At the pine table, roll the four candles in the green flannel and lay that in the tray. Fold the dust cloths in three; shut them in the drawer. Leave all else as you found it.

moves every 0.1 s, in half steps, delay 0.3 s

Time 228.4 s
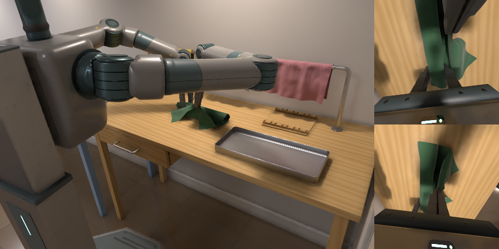C529 R506635545481597517434500425002e554568456 L494650569500600500434500425044e415547565

R521518527
R515520519
hold
R502508504
hold
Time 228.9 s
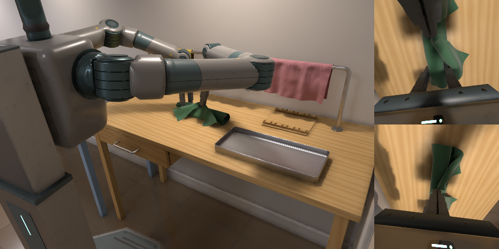C529 R513637553480596518434500425002e552569460 L493651569500600498435499424044e415548566

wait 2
R500502500
R500506502
R500508502
R500506502
hold
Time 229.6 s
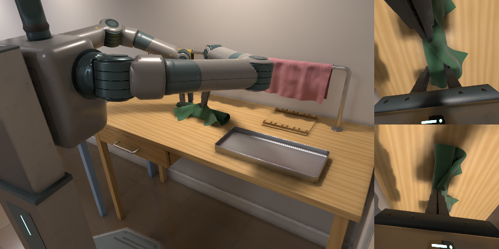C529 R514639554480596518434500425002e552570461 L493651569500600499434500425044e415548566

R498500500
hold
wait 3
L496498498500500500518
L496494498
L496480498
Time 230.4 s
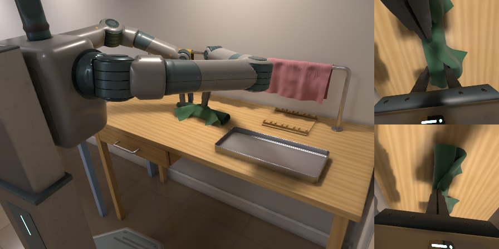C529 R514640555480597517434500425002e551571461 L494651569500600500434500425044e415547566

L498464500
L498446500
L496436498e500458496
L488430501e492452500
L482434503e484456505
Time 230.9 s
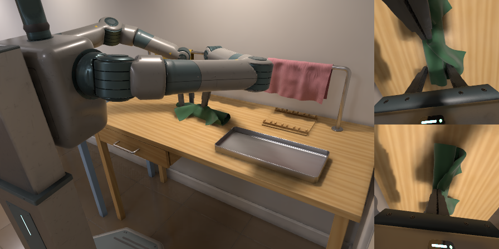C529 R514640555481597517434500425002e551571461 L494647569500600500434500425062e415546566

L482452503
R498498500
hold
hold
hold
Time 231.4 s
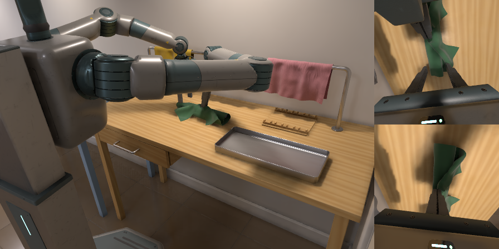C529 R514640555481597517434500425002e551571462 L492635570500600500434500425062e412536567

L498498498
hold
R498500498
R496502498
R496502496
R492502492
R490502490
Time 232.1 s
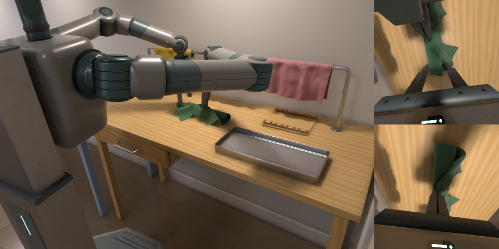C529 R514640555481597517434500425002e551571462 L491635570500600500434500425062e412536567

R487502489e502498496
R487500487
R487500487
R485500485
R485498485
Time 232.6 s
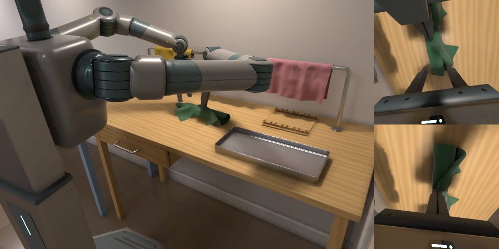C529 R513640553481597517434500425002e552571461 L491635570500600500434500425062e412536567

R485498485
R485498487
R485498487
R485498487
R487498489
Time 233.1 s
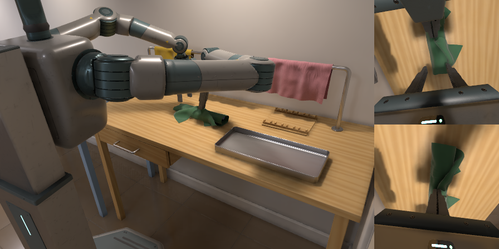C529 R511641550481597517434500425002e552570459 L492635570500600500434500425062e412536567

R492498490
R494498494
hold
hold
hold
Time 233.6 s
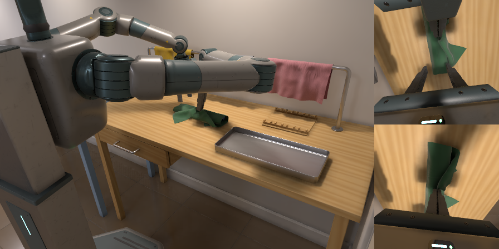C529 R509641548481597517434500425002e553571458 L491635570500600500434500425062e412536567

L490498496500500500460
L482500493500500500460
L477502489500500500460
L479502487500500500471
L483504485
L485506487
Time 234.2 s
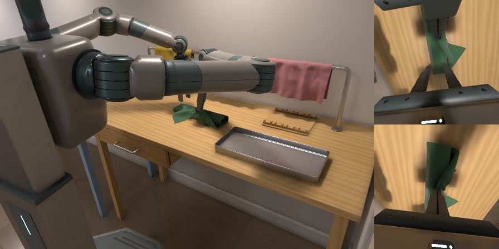C529 R508641548481597517434500425002e553571457 L491635569500600500434500425029e411535567

L487508487
L487510489
L490512490
L492518492
L494524494
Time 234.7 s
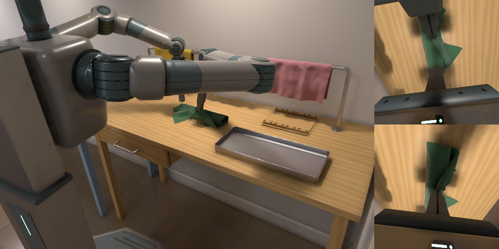C529 R508641548481597517434500425002e553571457 L487636567500600500434500425000e409534568

L496530496
L498530498
L498530500
L498524500
L498518500
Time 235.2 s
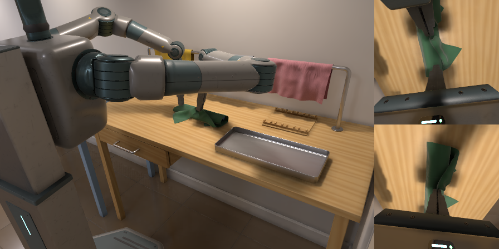C529 R508641548481597517434500425002e553571457 L486641565500600500434500425000e409536569

hold
L496506500
hold
L496504500
hold
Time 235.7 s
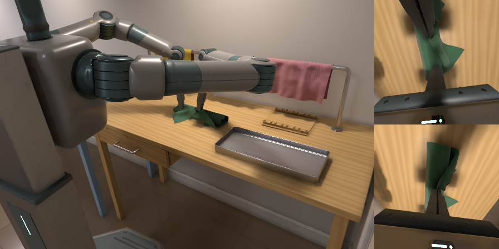C529 R508641548481597517434500425002e553571457 L486645565500600500434500425000e410539569

hold
hold
hold
R494504496
R492512492 L496502500
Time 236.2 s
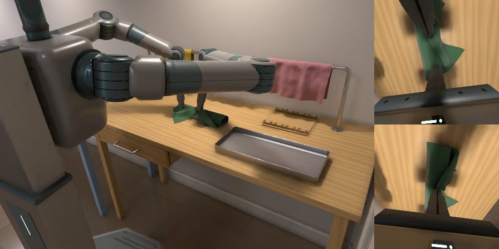C529 R508641548481597517434500425002e553571458 L486646565500600500434500425000e410540569

R490518490
R492518492
R494516494
R496512496 L496502498
R496508494 L494502496
